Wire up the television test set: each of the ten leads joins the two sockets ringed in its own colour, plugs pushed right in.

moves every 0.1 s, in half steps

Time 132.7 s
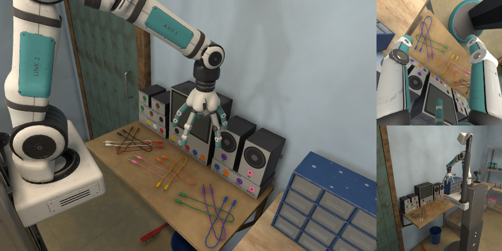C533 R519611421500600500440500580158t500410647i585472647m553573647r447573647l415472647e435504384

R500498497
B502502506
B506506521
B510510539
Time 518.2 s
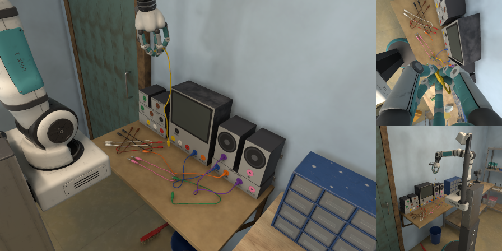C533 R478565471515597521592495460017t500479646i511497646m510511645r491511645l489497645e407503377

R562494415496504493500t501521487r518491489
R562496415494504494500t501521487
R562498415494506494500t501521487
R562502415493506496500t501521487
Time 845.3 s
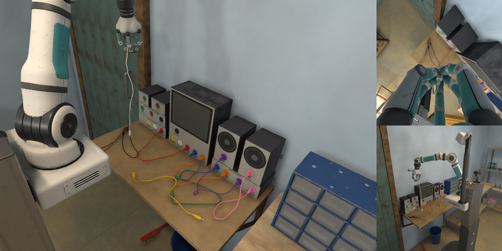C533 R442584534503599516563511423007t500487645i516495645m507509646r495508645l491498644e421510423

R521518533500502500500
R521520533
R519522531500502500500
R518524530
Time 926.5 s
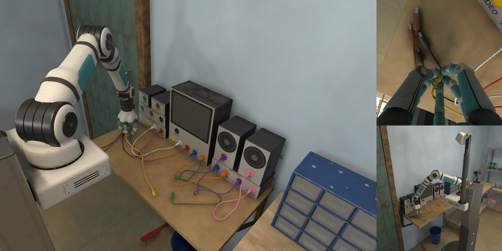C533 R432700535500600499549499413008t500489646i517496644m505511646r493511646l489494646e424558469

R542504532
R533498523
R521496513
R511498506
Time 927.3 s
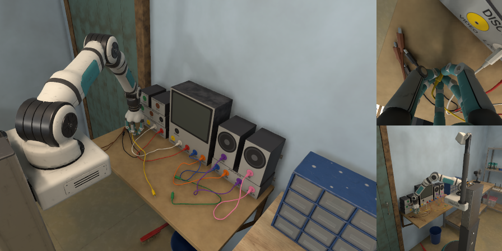C533 R439704540501600500548499412008t500489646i517496644m505511646r493511646l489494646e428565471

hold
hold
R500498497
hold
Rt500519487i476506484m485476479r516476480l526511480
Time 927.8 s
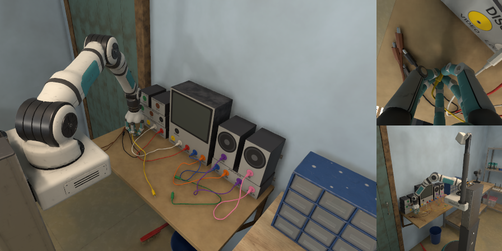C533 R439704540501600500548499412008t500489646i517496644m505511646r493511646l489494646e428566471

Rt500512492i483504490m490483486r511483487l517508487
Rt500497498i496499498m501498496r500498496l500502496
Rt500486500i506496502m509509500r492508500l488498500
Rt500485501i508496502m510511501r491510501l486498501
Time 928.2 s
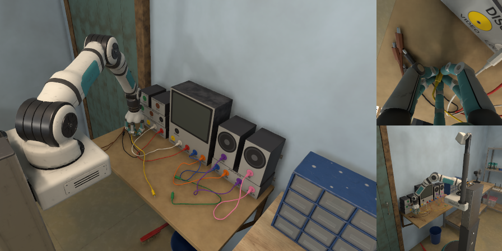C533 R439704540501600500548499412020t500481645i519494645m510514645r490515645l484494645e428566471

Rt500487502i509496503m510511502r491510502l486498503
Rt500495501i505498501m504505501r495506501l493498502
Rt500499500i501500500r499501500l498499500
Rt500501500l501500500
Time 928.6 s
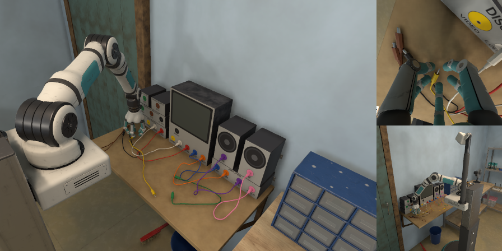C533 R439704540501600500548499412038t500473647i525492646m516521646r484522646l474492646e428566471

Rr501499500
R500496497t500501500
R500494497
R500492497
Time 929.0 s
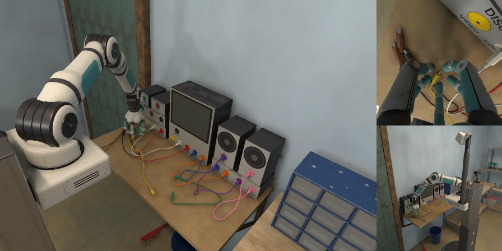C533 R439704540501600500548499412037t500474647i525492646m516521646r484521646l475492647e428566471

R500486497
R500478497
R499464496
R499450496
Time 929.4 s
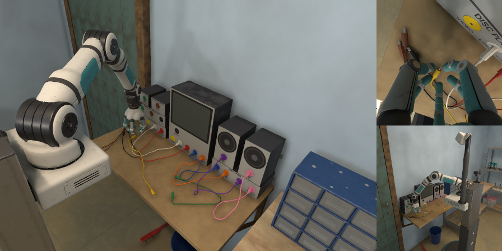C533 R439698540501600500548500412037t500474647i525492646m516521646r484521646l475492647e427562470

R500444497
R500446497
R500466497
R500488497
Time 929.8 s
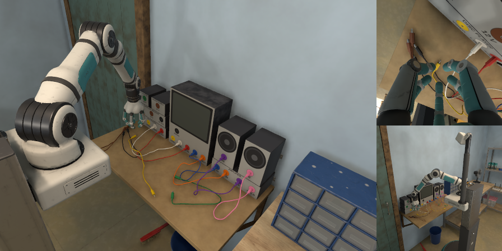C533 R439689540501600500548499412037t500474647i525492646m516521646r484521646l475492647e427555467

hold
hold
hold
R499498496503500500500t500502500i499500500m499499500r501499500l502501500
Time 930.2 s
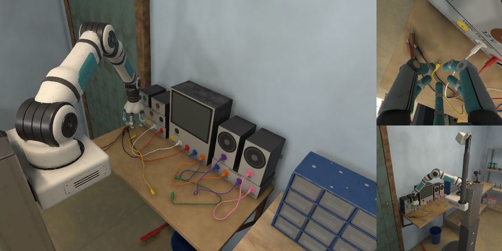C533 R439689540501600500548500412037t500474647i525492646m516521646r484521646l475492647e427555467

R497498491508500500500t500505500i495501500m497496500r503496500l505502500
R490500481517500498500t500508500i492502500m495494500r505493500
R484502471527500496500t500505500i496502500m496494500r503496500l505502500
R477504459534500495500t500505500i495502500m497496500r503496500l505501500
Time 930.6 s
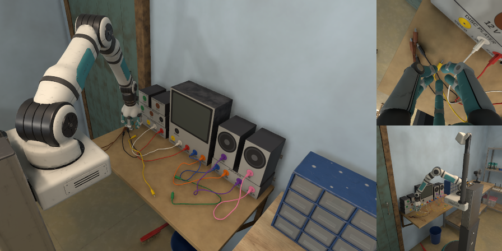C533 R436690536503599516548512413023t500481647i519494647m512516647r488516647l480494647e426549465

R475504454537500495500t500504500i496502500m497496500r503496500l505501500
R481504460530498496500t500505497i492502496m496494496r505493496l507502496
R482504473521498499500t500501500i499500500m499499500r501499500l502501500
R479504478520498500500t500503499i496501498m497497498r503496498l505502498
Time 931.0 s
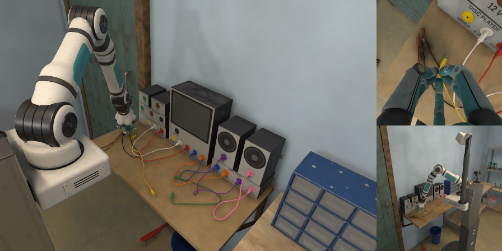C533 R431691529504593536550529418014t500485646i514495645m509512645r491512645l486495646e424542461

R483504477518498496500t500509496i488504493m492490493r507490493l513504493
R489504477513498488500t500499501i501500501m501501501r499501501l499500501
R491506479512498480500
R489508480510496476500
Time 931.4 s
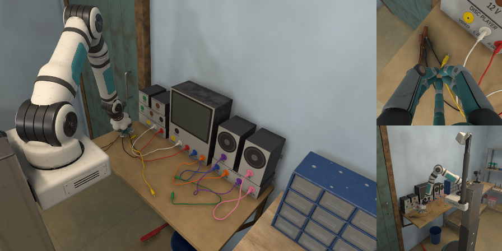C533 R429693525513588546554532423014t500485646i514496646m509512646r491512646l486496646e420542461

R488512479505494470500
R489514483501496469500
R492516486501496472500
R496512490500498480500
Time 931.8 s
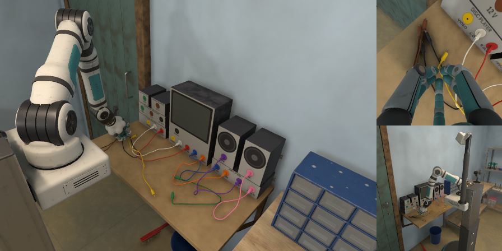C533 R427696522530583548563520425016t500484647i515495646m509513646r491513646l485496647e411546464

R499508493499500490500
R500502497499500496500
hold
hold
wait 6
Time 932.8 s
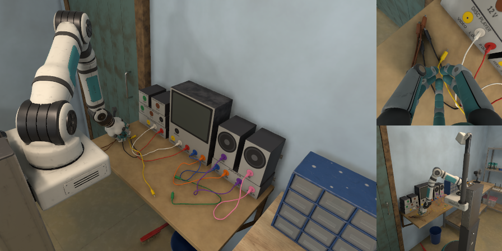C533 R427697522533582547563518425016t500484647i515495646m509513646r491513646l485496647e409547464

R507498507
R512500516
R515502522
R515502522501502499500
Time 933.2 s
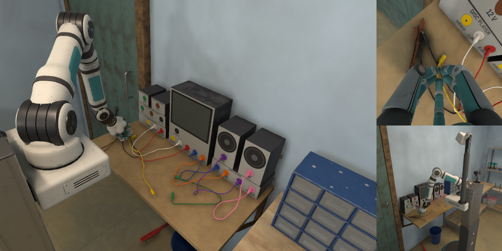C533 R429697526533582547563518425016t500484647i515495646m509513646r491513646l485496647e411549465

R517502523
R519504523
R519506523500502500500
R517508520
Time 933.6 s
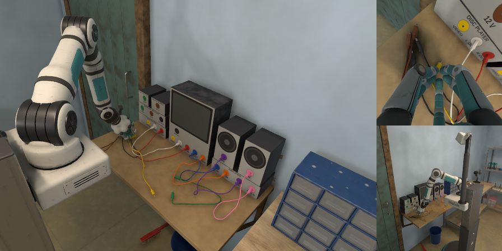C533 R433699531534582547562518424016t500484647i515495646m509513646r491513646l485496647e413552467

R512508519
R511508514
R507510507
R504512501
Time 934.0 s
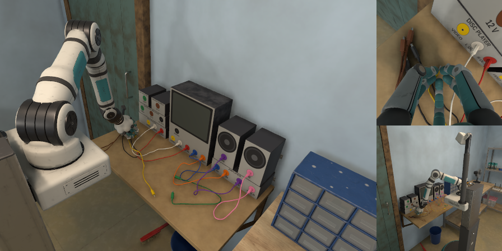C533 R436701535534582546562518424016t500484647i515495646m509513646r491513646l485496647e415555468

R501514499
R501514499
R500514497
R500516497500502500500
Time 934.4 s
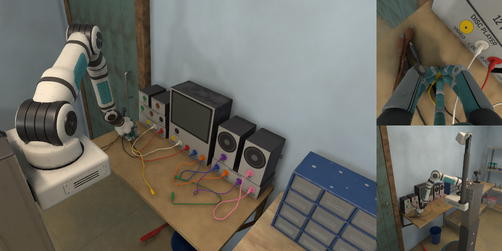C533 R436705536534582547562518424016t500484647i515495646m509513646r493514646l486493647e415558470

R500514497
R500512497r496499501l497503501
Rr494499502l496504501
Rm499500500l495504502
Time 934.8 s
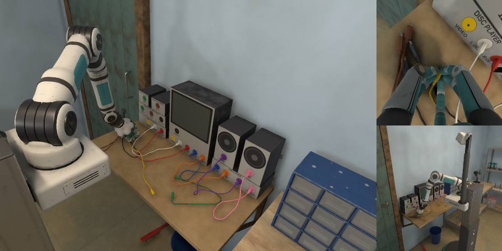C533 R436706535534582546562518423015t500484647i515495646m510513646r496514645l488492645e415560470

Rr492499503l494505502
Rr492499503
Rr491499503l493506503
R500508497r491498503l493507503
R501510496r490498502l492507503
R501512496l492508503
Rr489497502l491508503
Rr488497502l490509503
hold
Rr487496502l489510503
R501512496500500500500r486496502l489510503
Rl488511503
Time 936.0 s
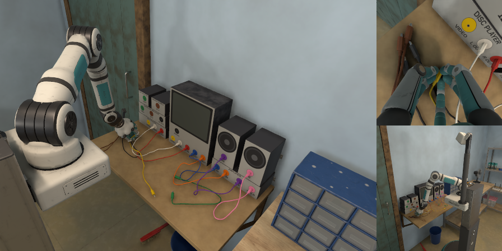C533 R436706536534581547562518423016t500484647i515495646m510513647r494515646l487493646e415560470

R501512496r485495502
Rl488511503
R501506496r484494502l487512503
R501498496
R500490494r484493501l488512503
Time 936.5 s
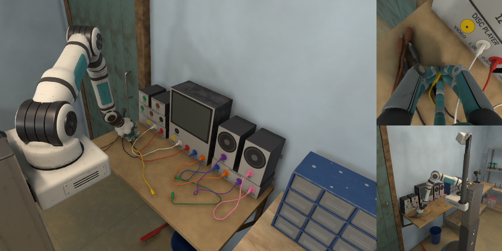C533 R436705536535581547562518423018t500484647i515495646m509513647r490516648l483494647e415559470

R499482493r486492499
R499470499501502499500r490491498l494512500
R503460509503504497500r495489497l500511498
R512462533507508496500r498487495l505511496
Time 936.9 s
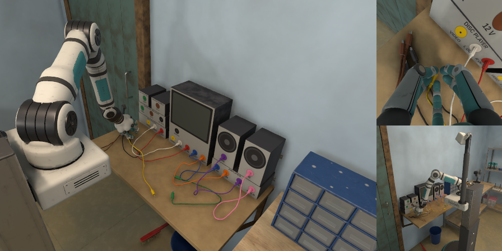C533 R436699537536581547561518423023t500484647i515495646m509513647r480517650l471497651e414554468

R523472553510512493500r499486494l509511495
R530486560507512493500r501485494l511511494
R534498559506510494500r502484493l514511493
R533502546504506496500r504484493l515511492
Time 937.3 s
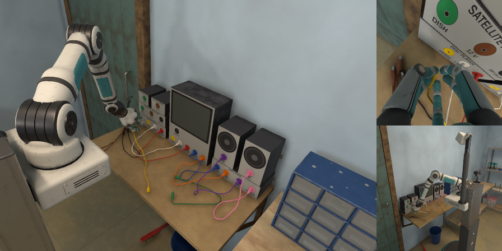C533 R443696550543576548555520419021t500484647i515495646m509513647r482516649l474496651e415559470

R528504532503504497500r505484492l516511492
R518502519r505484492l517510491
R508500506r504485492l516511491
R503496500r503485493l515511491
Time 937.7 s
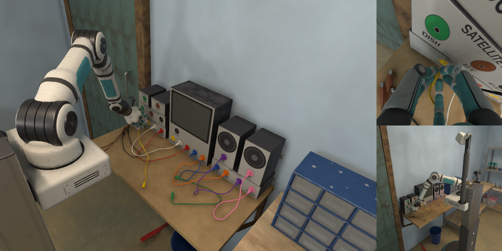C533 R447697555545575548553520418017t500484647i515495646m509513647r490514647l482494648e417563471

Rr501485493
Rl512512492
Rr498485494
Rr497485494l510513492
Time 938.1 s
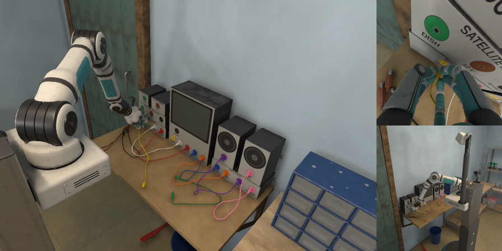C533 R447697556545575548554520418015t500484647i515495646m509513647r493513646l486493647e417563471

hold
Rr496485495l509514492
hold
Rr495484495l508514493
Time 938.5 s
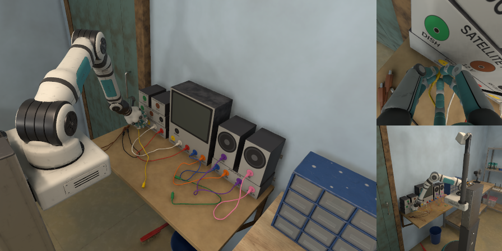C533 R447697555545575548554520418016t500484647i515495646m509513647r493514646l487494646e417563471

R500498497l507515493
Rr495484494
Rr495484494
Rr495484494l507516493
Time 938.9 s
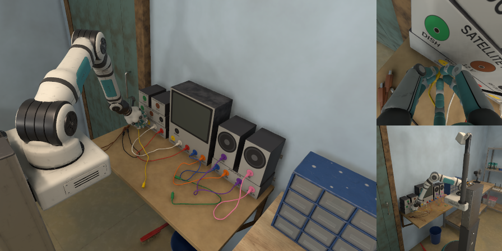C533 R447697556545575548554520418016t500484647i515495646m509513647r492513647l486493646e417563471

R503498500503498500500r494484494
R506500503503496500500
R507500502r494483494l507517493
R506498503
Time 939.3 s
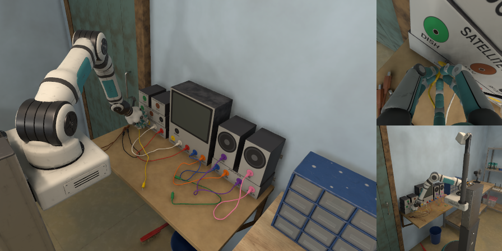C533 R448697556544575549555521419016t500484647i515495646m509513647r491514647l485494647e418563471

R506496503l507517492
R506496503r495483493
R504498501
R503498500l508517492
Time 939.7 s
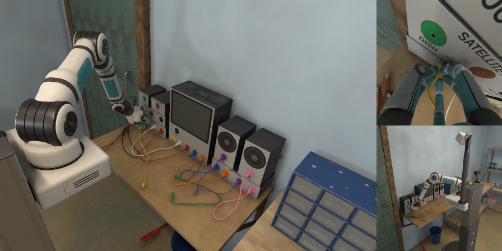C533 R449697558544575549555521419017t500484647i515495646m509513647r490514647l484494647e419564472

R503498500500500500500r496482492
Rl509518491
hold
Rr496481492
Rl509518491
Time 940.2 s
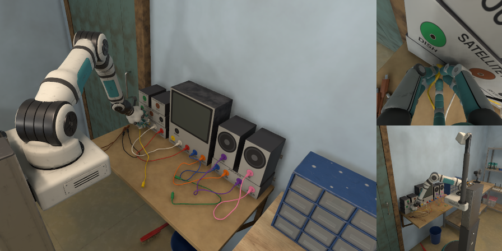C533 R449697558544575549555521419017t500484647i514495646m509513647r490514647l484494647e419564472

Ri501499501r497481492
Rl510519491
hold
R500498497501500499500r497480492
R500496494509500492500i502499501
R499494493519500482500
